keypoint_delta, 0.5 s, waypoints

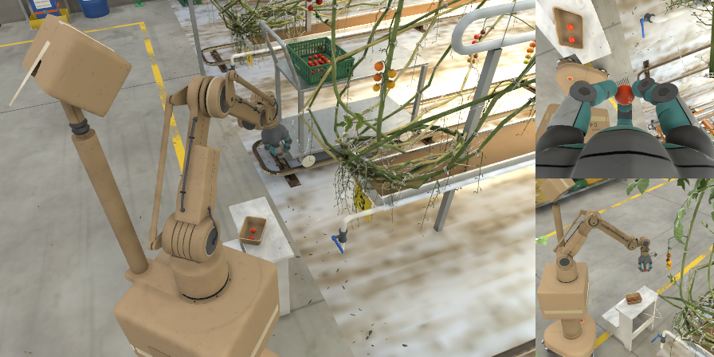R -4 912 1234, 24 97 -6, 86 -24 -45, 24, tips 0 -22 119, 19 11 119, -19 11 119. Camera 1874, -4 65 76, 100 6 0

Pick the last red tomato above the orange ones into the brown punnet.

R428676499470497466450511490t500505497i494495496m507495495
